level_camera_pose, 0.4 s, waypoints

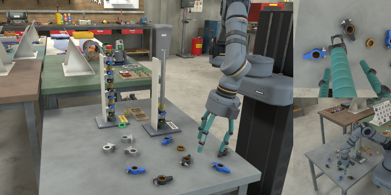R 224 459 782, -20 98 5, -96 -20 18, 90. Base. Camera 529, 0 34 94, 100 -1 0
R556615446480598505404480518090 B500500500

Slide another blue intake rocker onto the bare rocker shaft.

R556622445
